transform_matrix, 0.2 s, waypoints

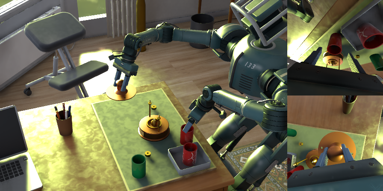R 617 -170 946, 36 15 -92, 38 -92 0, 41. L 384 88 866, 22 -30 -93, 81 59 0, 82. Base. Camera 1007 1242 1973, -27 -76 -59, -94 34 0
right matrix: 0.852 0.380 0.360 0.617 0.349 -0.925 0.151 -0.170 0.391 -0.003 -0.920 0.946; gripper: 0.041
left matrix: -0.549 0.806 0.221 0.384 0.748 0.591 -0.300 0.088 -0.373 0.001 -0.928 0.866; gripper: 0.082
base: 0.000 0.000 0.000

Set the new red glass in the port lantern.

right matrix: 0.852 0.379 0.361 0.616 0.348 -0.925 0.151 -0.170 0.392 -0.003 -0.920 0.946; gripper: 0.025
left matrix: -0.549 0.806 0.222 0.388 0.748 0.592 -0.300 0.082 -0.373 0.001 -0.928 0.849
